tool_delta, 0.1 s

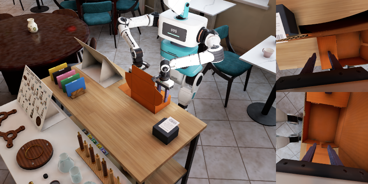R 4 1061 1353, 0 100 -1, -72 -1 -69, 49. L 170 1051 1190, 0 100 -1, -69 1 72, 51. Base. Camera 1943, 0 64 77, 100 -1 0

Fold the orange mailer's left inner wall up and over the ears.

R498499510502500500501 L501501525499499500486 B500500500
